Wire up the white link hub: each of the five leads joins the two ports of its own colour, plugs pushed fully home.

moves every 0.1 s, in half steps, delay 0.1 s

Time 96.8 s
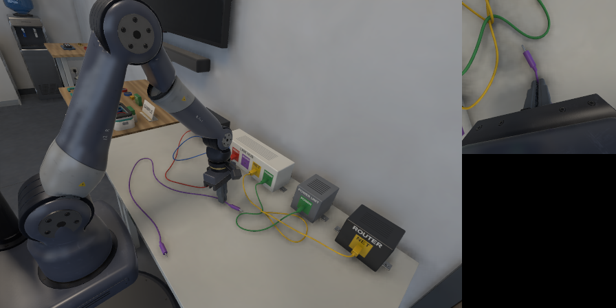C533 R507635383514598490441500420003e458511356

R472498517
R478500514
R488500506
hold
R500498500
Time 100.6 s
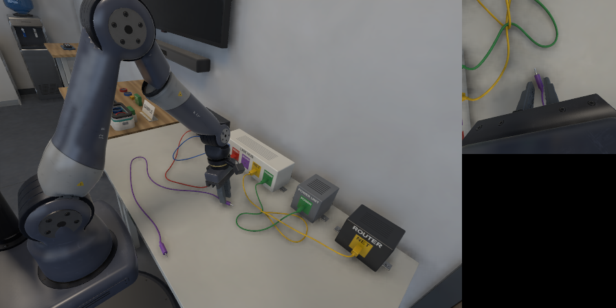C533 R510633381521597488453500412022e456510354

R498520500
R500510500
hold
R500504498500500500478
hold
hold
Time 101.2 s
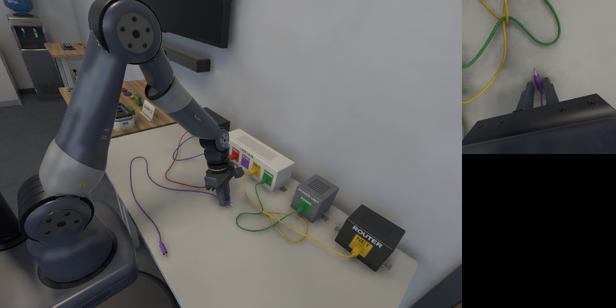C533 R510636381521597488454499411020e458511356

hold
hold
hold
R502486508
R502468518
R501446530502492500500
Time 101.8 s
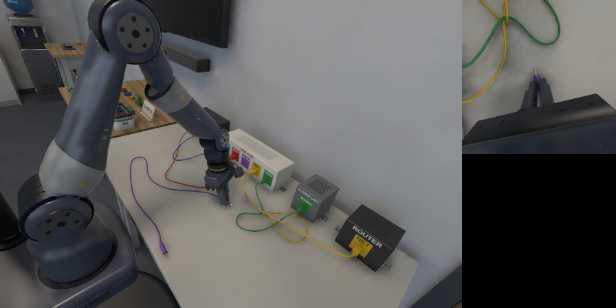C533 R510635382521597488454500411011e458511356

R501438540502478500500
R501452546500456500500
R501472548500438500500
R503486548500426500500
R501492548500424500500
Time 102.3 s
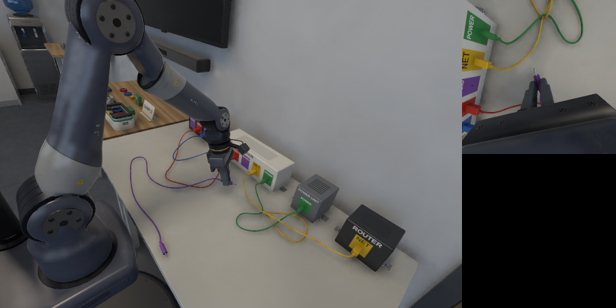C533 R510623393524597496483500401011e451508354

R499494546500424500500
R501494546502424500500
R509500546502434500500
R517506544500446498500
R527514541500466498500
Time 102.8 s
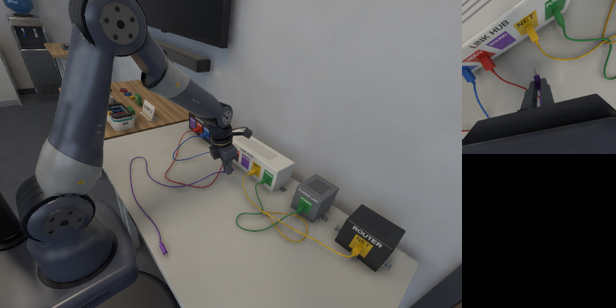C533 R511621406520597512551500414011e453509355

R533520537500484500500
R529520527500494500500
R520514516
R510506508
hold
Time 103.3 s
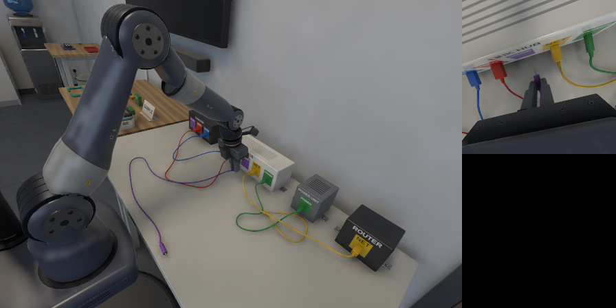C533 R518626415518597515565500424011e460515362

hold
hold
R500498498
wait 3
R500500506
R500500514
R502502518
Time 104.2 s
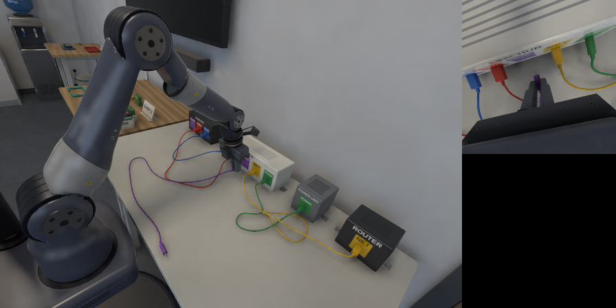C533 R519626416519597515564500423011e461515363

R502502516
R504500512
R506500510
R508500508
R508498506
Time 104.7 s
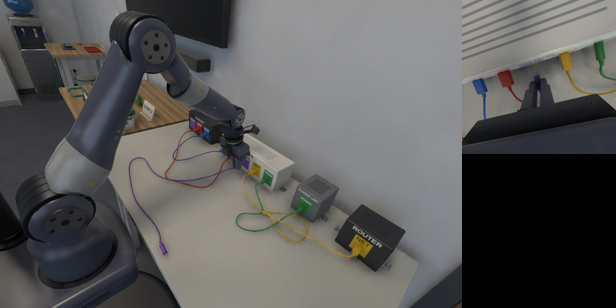C533 R520627420519597515564500424011e462517365

R508498504
R508498504
R510498508502500498500
R512498508
R514498510502500498500
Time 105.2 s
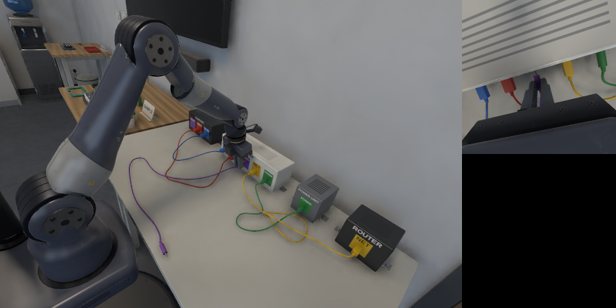C533 R522627423519597516564500424011e464519367

R516496510504500496500
R518496512
R520496516
R520496514504500494500
R524496518
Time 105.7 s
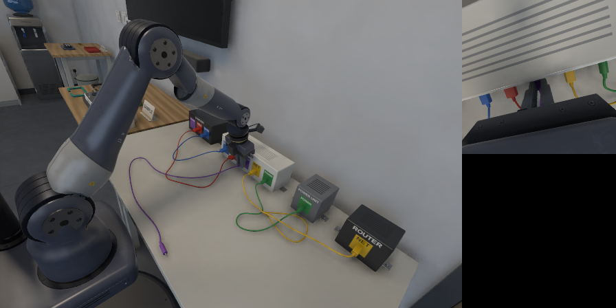C533 R524627424519597516565500424011e465520368

R526496521
hold
hold
hold
R512498510504500496500
R504498502502500498513
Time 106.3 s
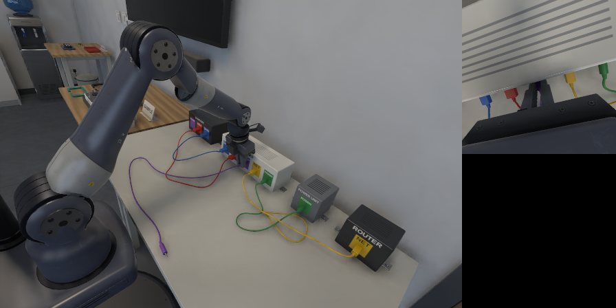C533 R524627424518597515565500424011e465521368

R502498502500500500500
hold
R498500498
R496496496
R492480492
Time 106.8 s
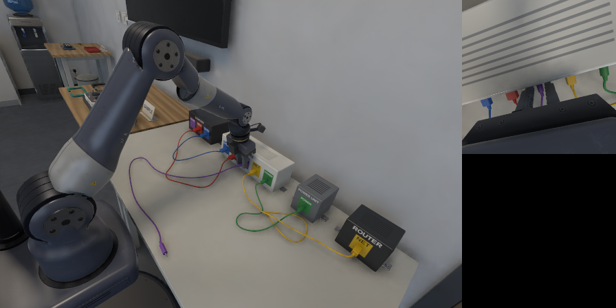C533 R525627425518597515565500424024e466521369

R482466484
R463458467
R447460451500504500506
R441470429500522500500
R440484411500542500500
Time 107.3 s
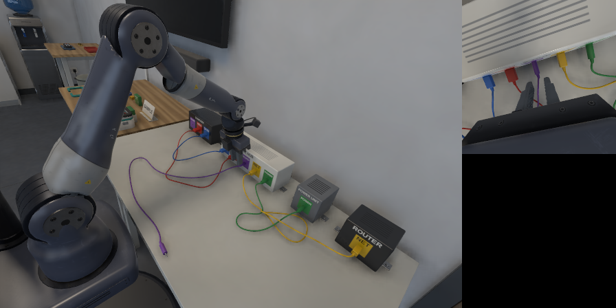C533 R517619418518597515564500423026e458513361

R438492397500556500500
R440498391500564500500
R440498387500566500500
R442498389500566502500
R442500389500568502500
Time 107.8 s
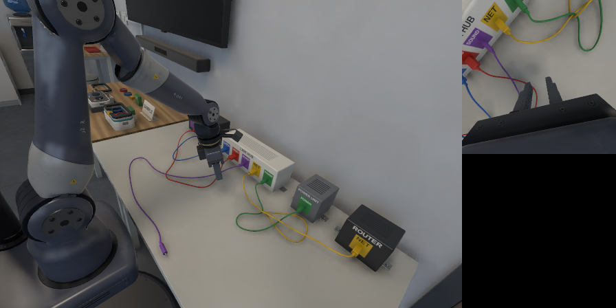C533 R501617390524597504517500402030e442503345

R440500389500568500500
R440498389498568500500
R440498389498566502500
R440500391498566502500
R444500397500564500500
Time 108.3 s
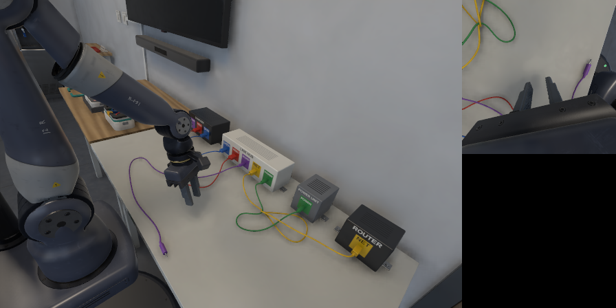C533 R484617360522597490455500411030e426499330

R448504405500558500500
R457510423498548502500
R471530445498534502500
R483546466498520500500
R492542484498508500500
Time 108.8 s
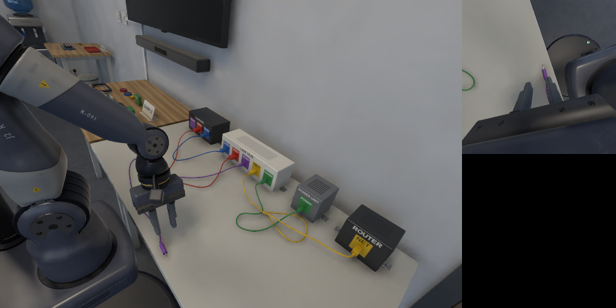C533 R472620337514597481418500442030e415499323

R498530496
R500518500
R502506500500500500500
hold
hold
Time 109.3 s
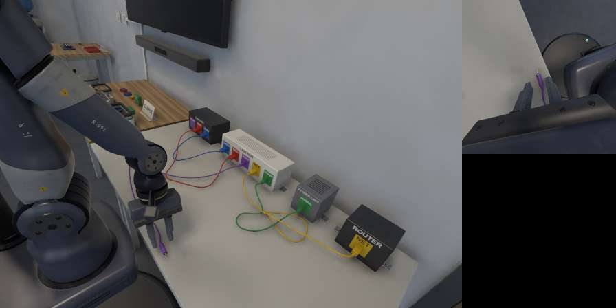C533 R471628335513597479416500445030e423499328

hold
R498512502500500500492
R496526502
R498530502
R498526502
R500524500
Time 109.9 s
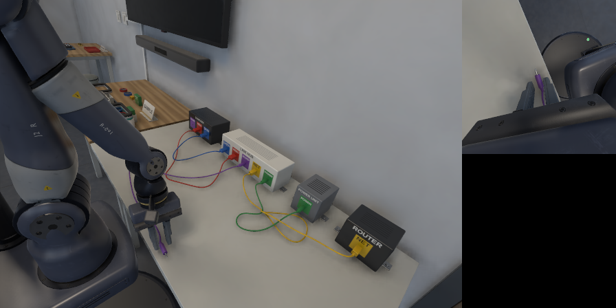C533 R470632335513597479416500445022e429499331

R500520500
R500512500
hold
R500504500502500500478
hold
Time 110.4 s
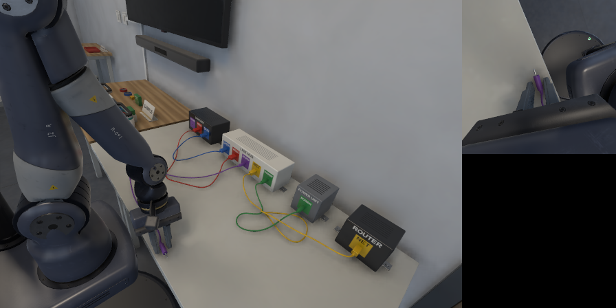C533 R470636335513597479416500445022e435500334

hold
hold
hold
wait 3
R504486510
R502466520
